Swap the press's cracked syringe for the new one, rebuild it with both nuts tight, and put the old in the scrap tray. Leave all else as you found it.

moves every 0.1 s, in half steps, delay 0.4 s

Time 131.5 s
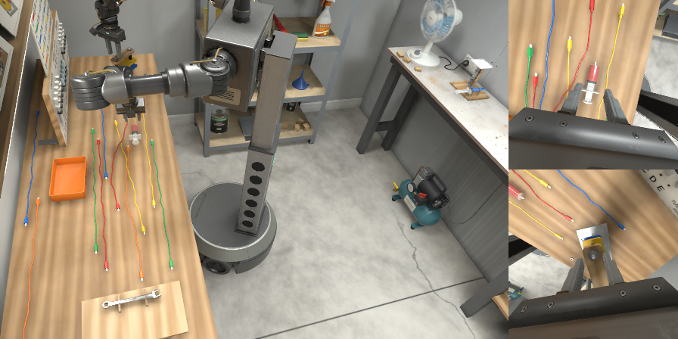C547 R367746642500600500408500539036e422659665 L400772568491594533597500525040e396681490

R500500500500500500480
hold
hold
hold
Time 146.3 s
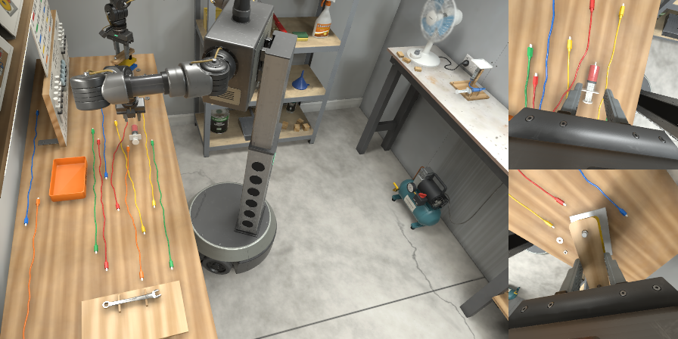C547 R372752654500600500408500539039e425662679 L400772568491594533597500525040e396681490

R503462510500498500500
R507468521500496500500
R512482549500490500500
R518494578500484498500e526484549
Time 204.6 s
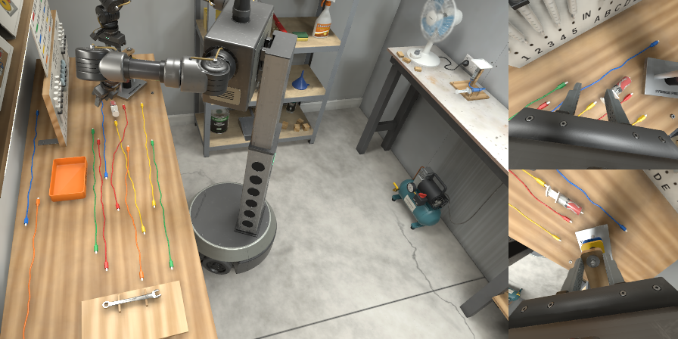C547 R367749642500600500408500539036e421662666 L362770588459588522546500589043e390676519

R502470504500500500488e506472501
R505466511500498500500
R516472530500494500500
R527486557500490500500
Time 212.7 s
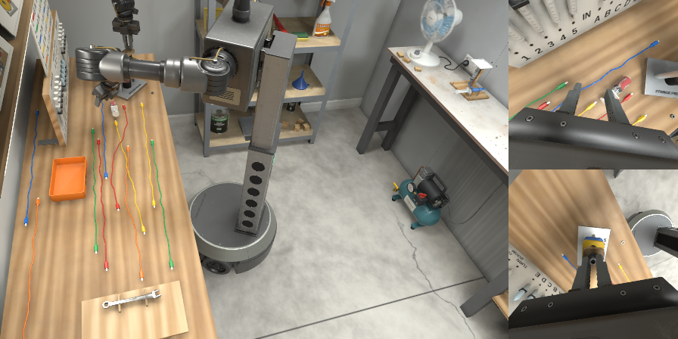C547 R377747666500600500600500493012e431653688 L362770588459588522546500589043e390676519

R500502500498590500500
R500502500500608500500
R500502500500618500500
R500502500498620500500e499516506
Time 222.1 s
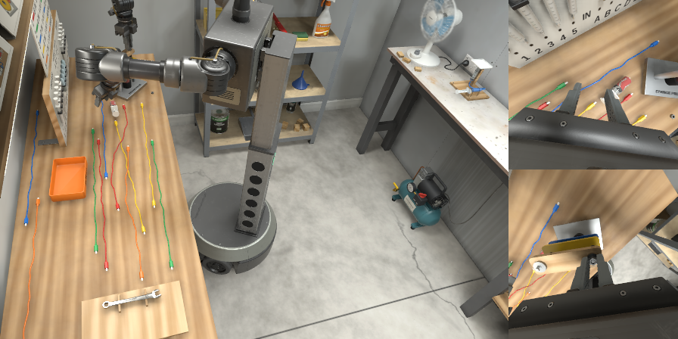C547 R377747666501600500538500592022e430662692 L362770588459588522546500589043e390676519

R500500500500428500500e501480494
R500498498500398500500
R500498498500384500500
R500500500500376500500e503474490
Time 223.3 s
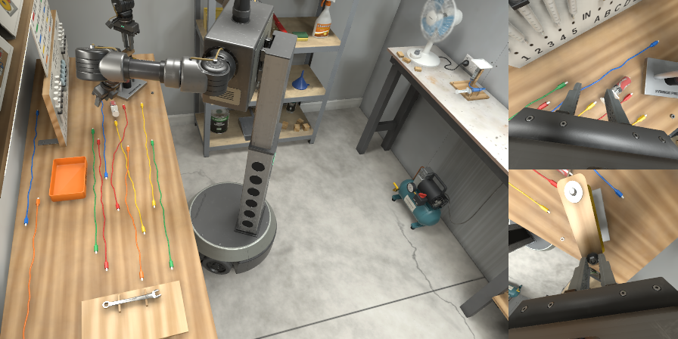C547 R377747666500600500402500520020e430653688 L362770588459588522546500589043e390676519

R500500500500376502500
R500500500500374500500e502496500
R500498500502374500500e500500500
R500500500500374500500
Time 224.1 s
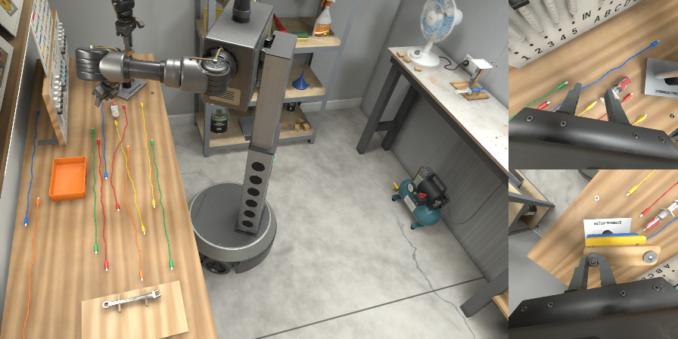C547 R377747666500600500502500400020e431653688 L362770588459588522546500589043e390676519

R500498500500376500500e500502502
R500500500500374500500e500502502
R500498500500384500500e500502502
R500498500500424500500
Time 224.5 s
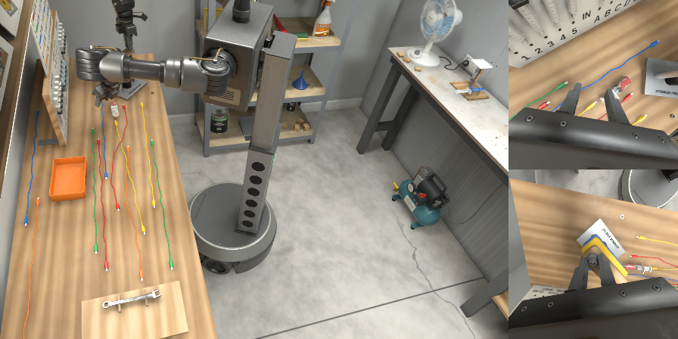C547 R377747666500600500579500439020e431653688 L362770588459588522546500589043e390676519

R500500500500470500500
hold
hold
hold
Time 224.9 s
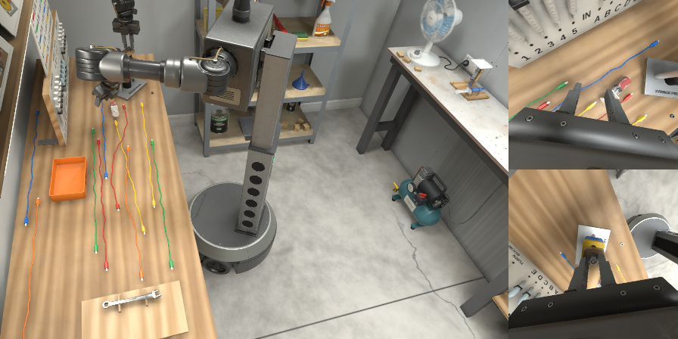C547 R377747666500600499600500507020e431653689 L362770588459588522546500589043e390676519

R502500500500500500488
hold
hold
hold
R500500500500506500500
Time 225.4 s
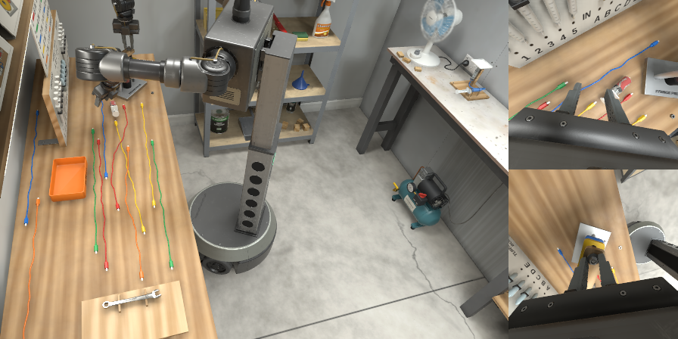C547 R377747666500600499599500513017e431653689 L362770588459588522546500589043e390676519

R500500500500530500495
R500500500500560500500
R500500500500590500500
R500500500500610500500
R502500500500620500500
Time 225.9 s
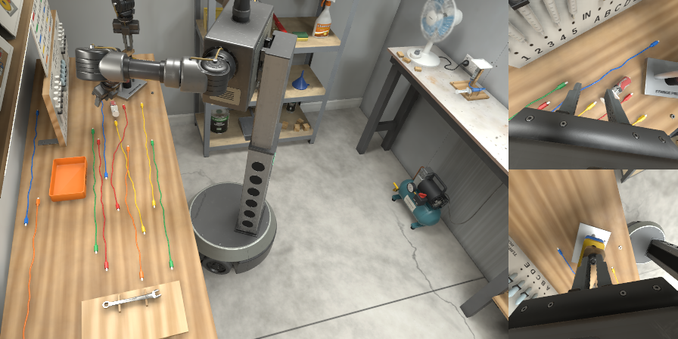C547 R377747666500600499600500509012e431654689 L362770588459588522546500589043e390676519

R502500500500624500500e501510506
R502500500500624500500
R502500500500624500500e500500500
R502500500500622500500e500500500
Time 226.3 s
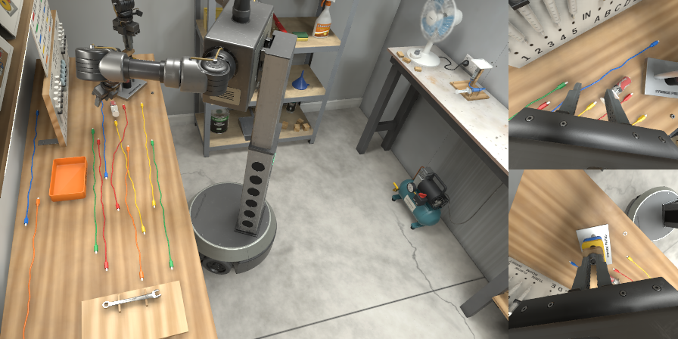C547 R377747666500600500584500446012e430658691 L362770588459588522546500589043e390676519

R502500500500622500500e500500500
R502500500500622500500e500500500
R502500500500624500500e502498502
R502500500500624500500e500498498
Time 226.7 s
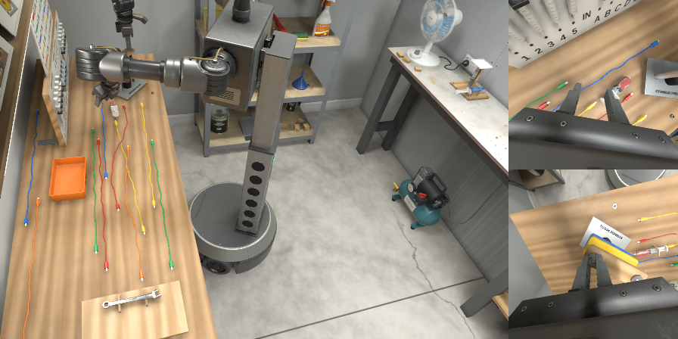C547 R377748666500600500511500401012e430659691 L362770588459588522546500589043e390676519

R502500500500624500500e500498498
R502500500500622500500e500502500
R502500500500624500500e498500496
R502500500500626500500e500502500
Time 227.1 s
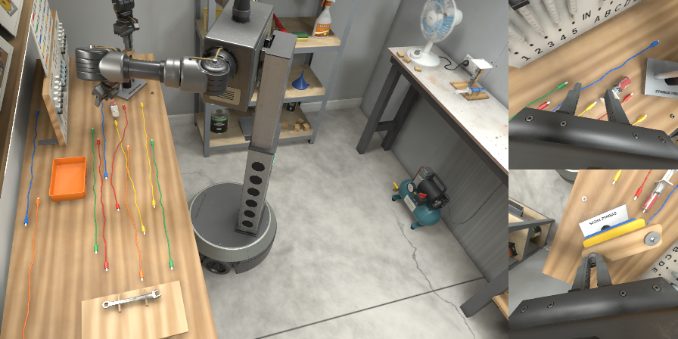C547 R377748666500600500431500428012e430659691 L362770588459588522546500589043e390677519

R502500500500624500500e500500500
R502500500500624500500e500500500
R502500500500624500500e500500500
R502500500500624500500e500498498
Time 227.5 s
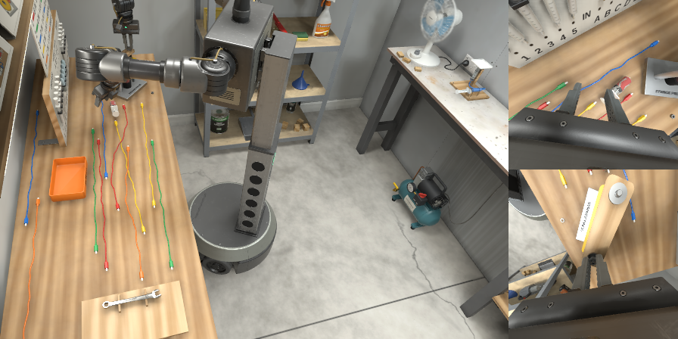C547 R377748666500600500400500507012e430659691 L362770588459588522546500589043e390676519

R502500500500622500500e500504502
R502500500500616500500e500500500
R500500500500606500500
R502500500500586500500
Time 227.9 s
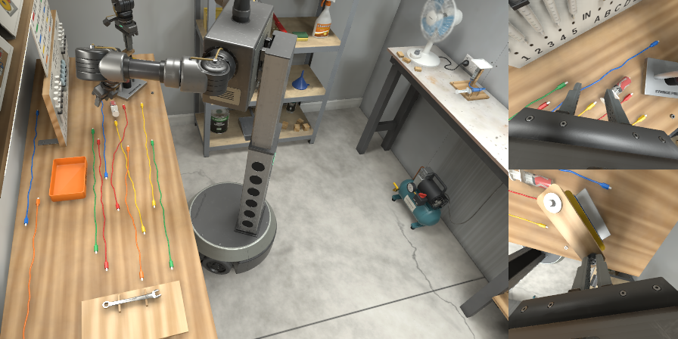C547 R377748666500600500442500582012e430659690 L362770588459588522546500589043e390677519

R502500500500564502510
R502500500500536502508
R502500500500514500500
hold
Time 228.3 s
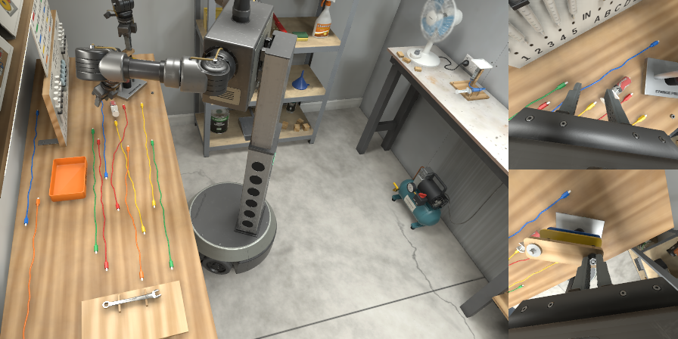C547 R377748666501600500509500600012e430660691 L362770588459588522546500589043e390676519

R500498498500494500500
R498498498500464500500e502486496
R498500500500428500500
R500500500500398500500
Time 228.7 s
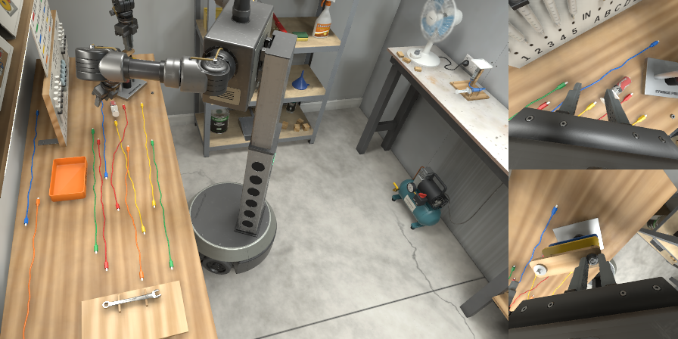C547 R378748666500600500539500592020e430662692 L362770588459588522546500589043e390676519

R502498500500382500500e503474492
R500498500500378500500
R500498500500376500500
R500500500500374500500
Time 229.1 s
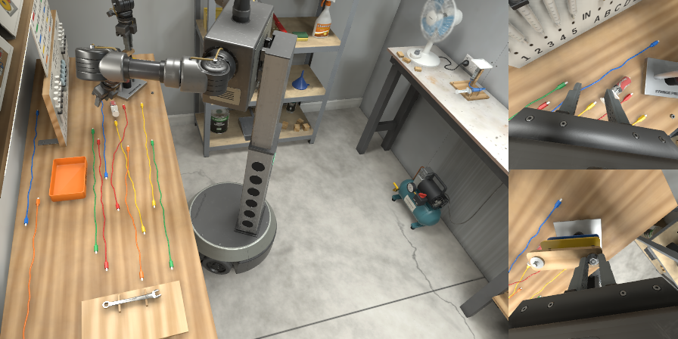C547 R377748666500600500516500599020e430660691 L362770588459588522546500589043e390676519

R500500500500374500500e502488496
R500500500502374500500e500496498
R500500500502376500500e500502502
R500500500500376500500e500502502
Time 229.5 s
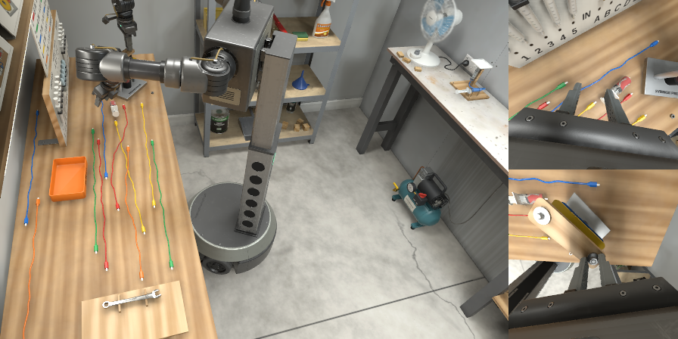C547 R377748666500600500427500569020e430654688 L362770588459588522546500589043e390677519

R500500502500376500500e502500504
R500498502500374500500e500500502
R500498500500376500500
R500500500500374500500e500498498
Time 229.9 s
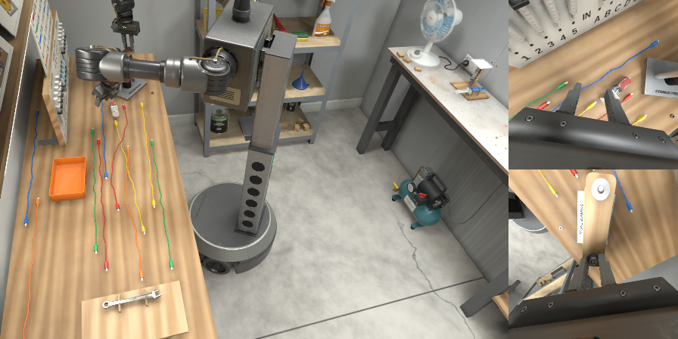C547 R377748666500600500401500486020e430654688 L362770588459588522546500589043e390677519

R502500500502374500500e500504502
R502500500500376500500e500506504
R500498500500374500500e500498500
R500500500500374500500e500500500
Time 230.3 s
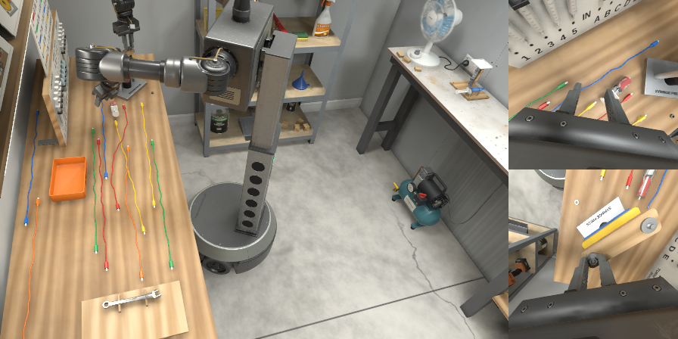C547 R377748666500600500448500414020e430653688 L362770588459588522546500589043e390676519

R500500498500376500500e500498498
R500500500500376500500e500498498
R500498500500374500500e500500500
R500500500500374500500e500502502
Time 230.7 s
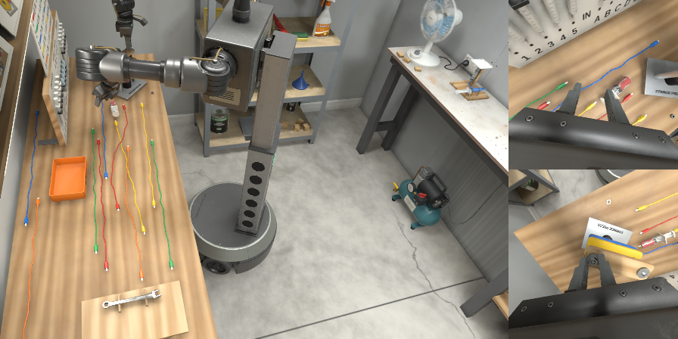C547 R377748666500600500524500403020e431654689 L362770588459588522546500589043e390677519

R502500500500384500500e498504500
R500500500500424500500
R500500500500470500500
hold
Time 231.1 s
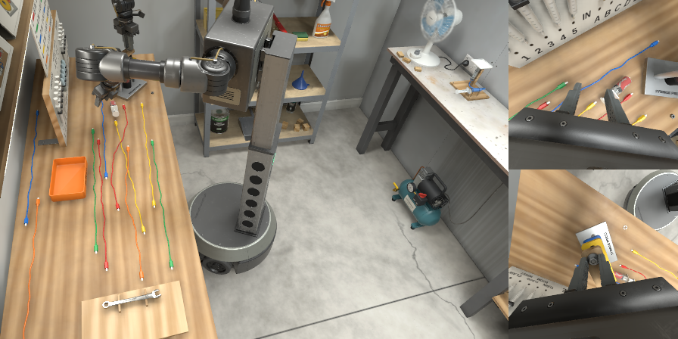C547 R377748666500600500595500468020e431653688 L362770588459588522546500589043e390676519

hold
hold
hold
hold
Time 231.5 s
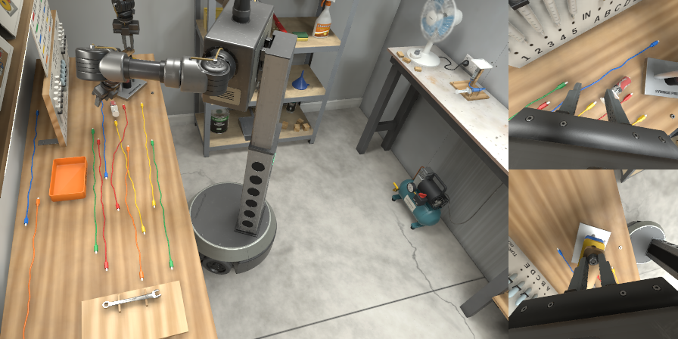C547 R377748666500600499599500513020e430653688 L362770588459588522546500589043e390676519

R502500500500500500488
hold
R500498500
hold
R500498500500504500500
R500498500500530500495
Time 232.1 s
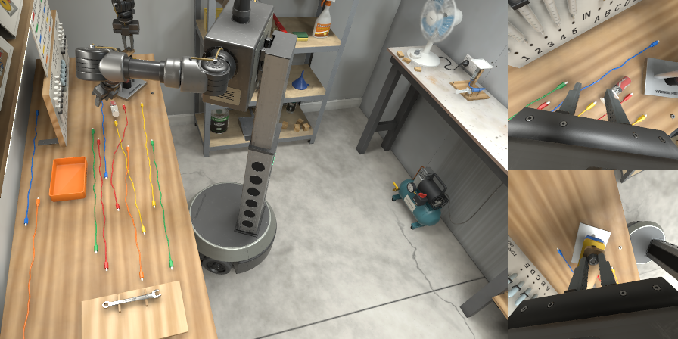C547 R377748666500600499599500512012e431653688 L362770588459588522546500589043e390676519

R500498500500560500500
R500498500500590500500
R500498500500610500500
R502498500500620500500
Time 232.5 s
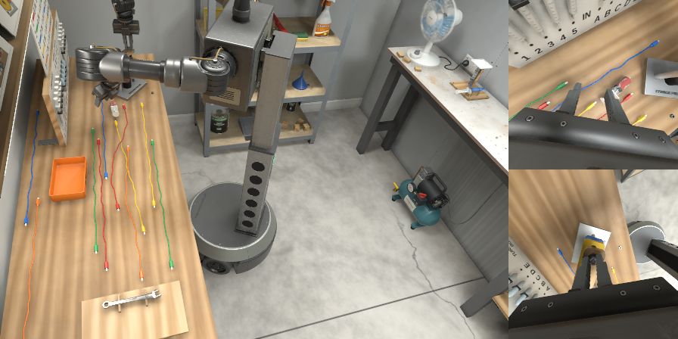C547 R377748666500600499600500510012e430654689 L362770588459588522546500589043e390676519

R502498500500624500500e499516506
R502498500500622500500e500506504
R502498500500622502500e500498500
R502498500500624502500e500502502
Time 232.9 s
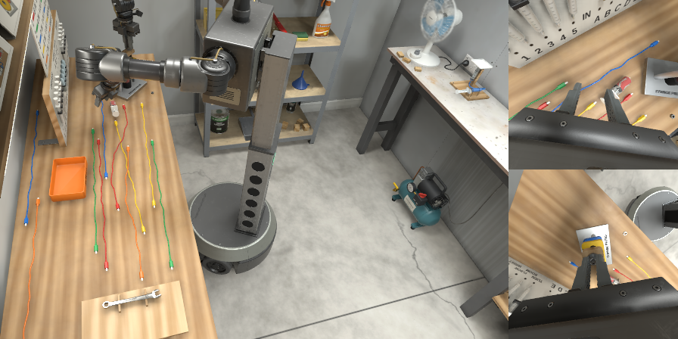C547 R377748666500600500584500445012e430659691 L362770588459588522546500589043e390676519

R502498500500626500500e500498498
R502498500500622500500e500498498
R502498500500622500500e500498498
R502498500500624500500e500498498
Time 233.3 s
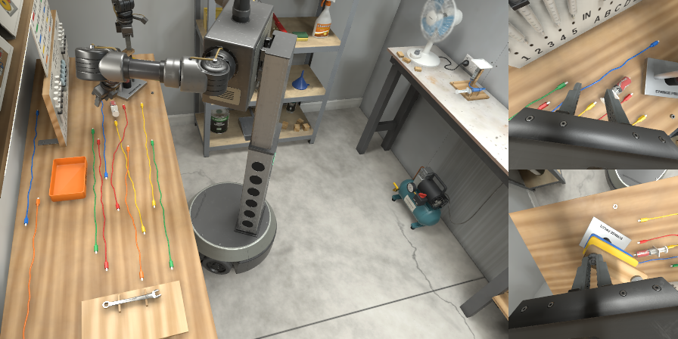C547 R377748666500600500511500401012e430660691 L362770588459588522546500589043e390677519

R502498500500624500500e500500500
R502498500500624502500e500498500
R502498500500622502500e500498500
R502498500500622500500e500502500
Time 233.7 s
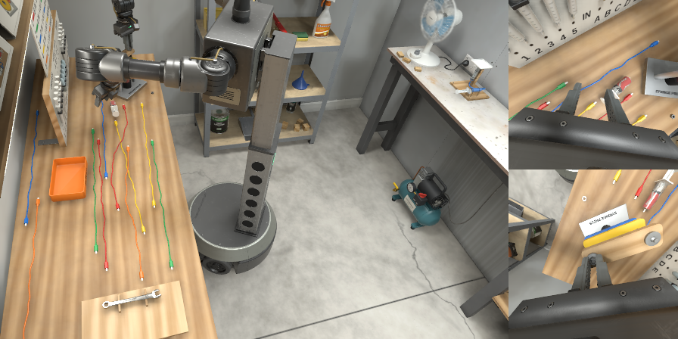C547 R377748666500600500431500428012e430659691 L362770588459588522546500589043e390676519

R502498500498624500500e500500500
R502498500498626500500e500498500
R500498500500626500500e500498498
R500498500500624500500e502498502
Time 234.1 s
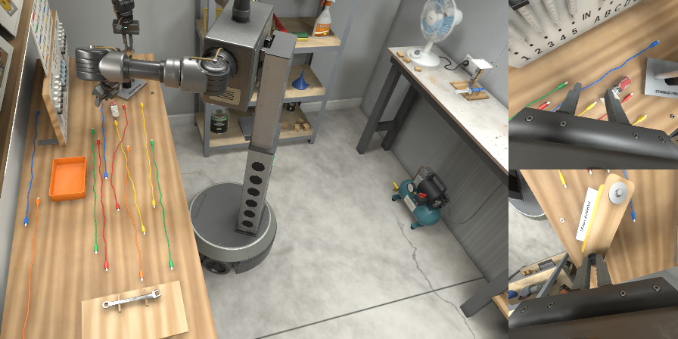C547 R377748666500600501400500507012e430659691 L362770588459588522546500589043e390676519

R500498500500622500500e502502504
R500498500500616502500e500498500
R500498500500606502500
R500498500500586500500e500508504
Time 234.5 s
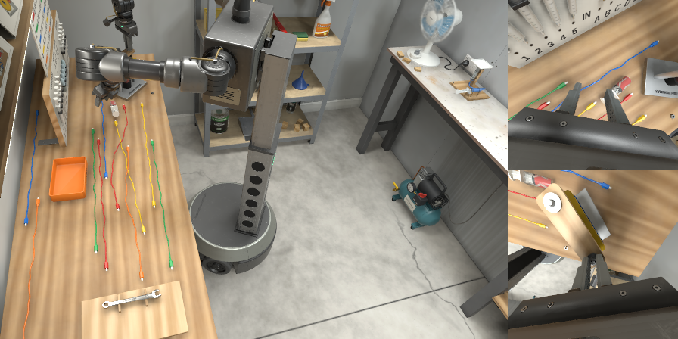C547 R377748666500600500442500582012e430659691 L362770588459588522546500589043e390676519

R500498500500562500510
R500498500500536500508
hold
hold
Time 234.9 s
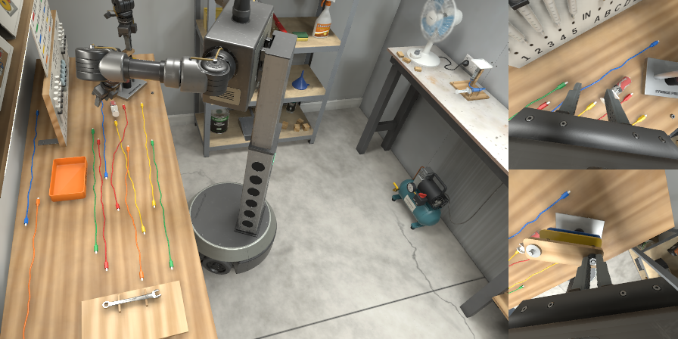C547 R377748666500600500518500598012e430661691 L362770588459588522546500589043e390676519

R502502500500492500500
R502500500500464500500
R502500500500430500500e502484496
R500498500500400500500
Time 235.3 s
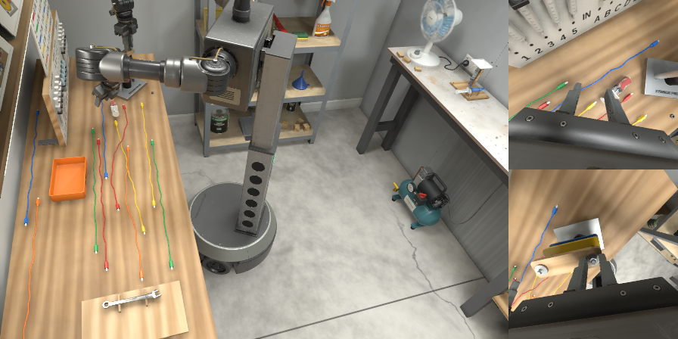C547 R377748666500600500539500592020e430661691 L362770588459588522546500589043e390676519

R500498500500382500500e503468488
R500500500500376500500
R500500498500374500500
R500500500500376500500e501486494
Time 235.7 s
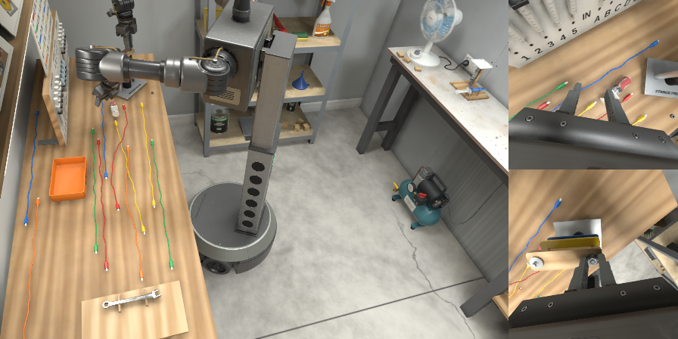C547 R378748666501600500506500600020e430659691 L362770588459588522546500589043e390677519

R500498500500376500500e500496498
R500500502500376500500
R500500500500374500500e500500500
R502500500502374500500e500506504
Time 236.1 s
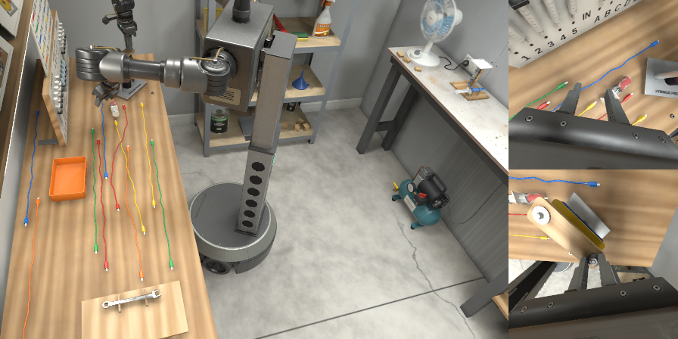C547 R377748666500600500427500568020e430654688 L362770588459588522546500589043e390676519

R500498500502376500500
R500500500500374500500e500498500
R500500500500372500500e502500504
R502500500500374500500e503502506
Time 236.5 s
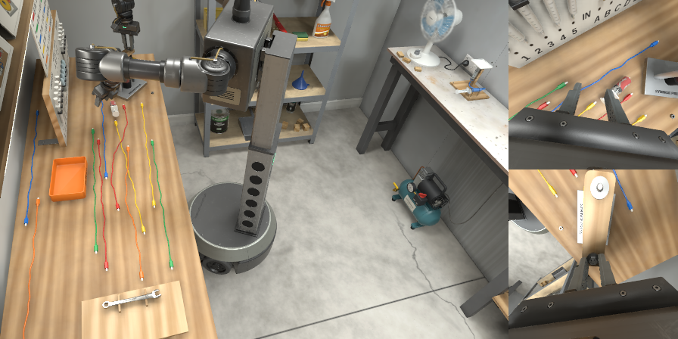C547 R377748666500600500401500487020e430654688 L362770588459588522546500589043e390677519

R500498500500376500500e500500500
R500498500500374500500e500502502
R500500500500376500500e500502502
R500500500500374500500e500500500
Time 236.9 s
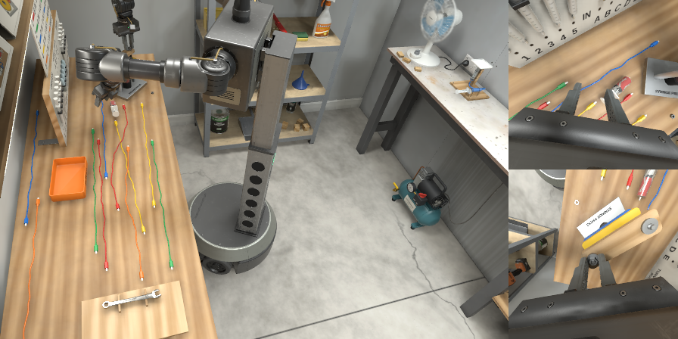C547 R377748666500600500448500414020e430654688 L362770588459588522546500589043e390677519

R500500500500376500500e500498500
R500500500500374500500e500496498
R500500500500374500500e500500500
R500500500500374500500e500502500
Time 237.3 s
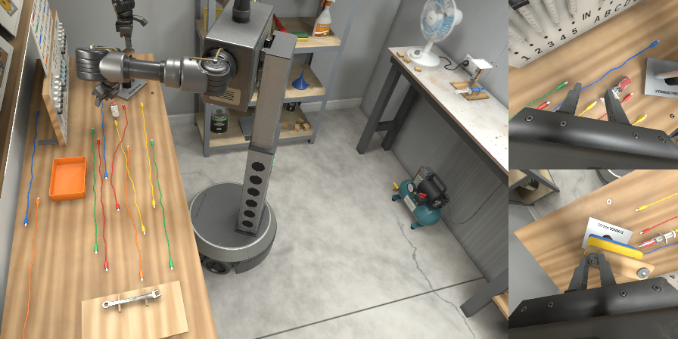C547 R377748666500600500534500406020e431654689 L362770588459588522546500589043e390676519

R502500500500384500500
R502498500500424500500e500496498
R500498498500468500500
R500500500
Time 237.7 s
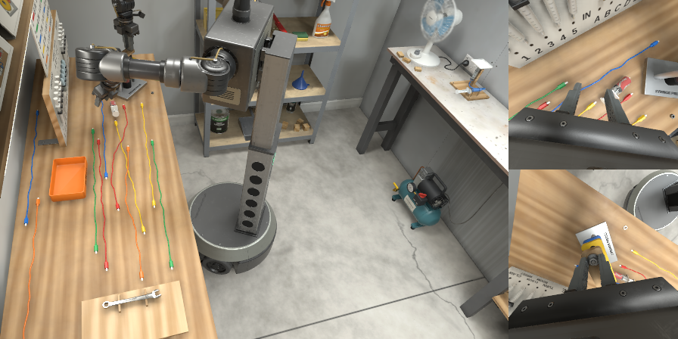C547 R377748666500600500595500468020e430654688 L362770588459588522546500589043e390677519

hold
hold
hold
R500500500500502500488
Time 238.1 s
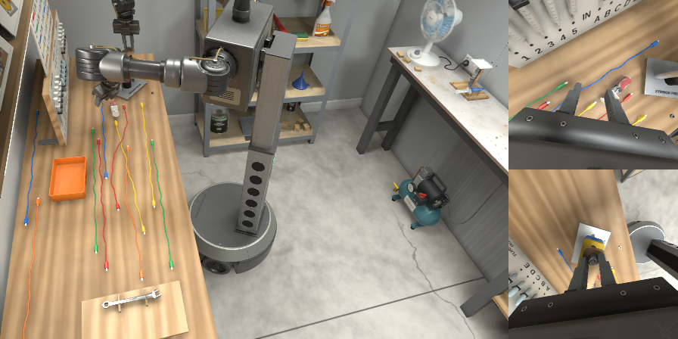C547 R377748666500600500599500513020e431653688 L362770588459588522546500589043e390676519

hold
R500500500500500500500
hold
R500500500500504500500
R500500500500528500495
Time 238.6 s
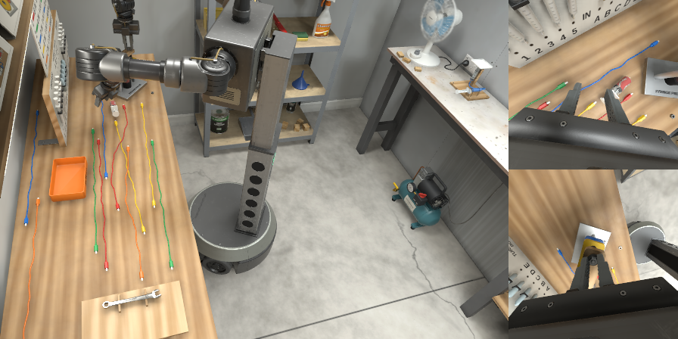C547 R377748666500600500599500512012e430653688 L362770588459588522546500589043e390677519

R500500500500556500500
R500500500500586500500
R500500500500604500500
R500500500500614500500
R500500500500616500500
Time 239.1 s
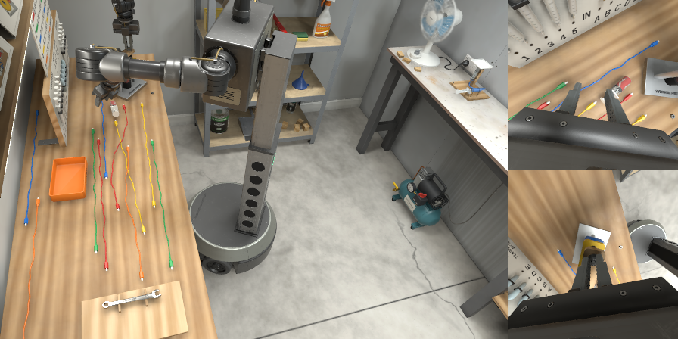C547 R377748666500600500600500499012e430654689 L362770588459588522546500589043e390677519

R500500500500618502500e501508506
R500500500500618502500e500502502
R500500500500616502500e500498500
R500500500500618500500e500502500
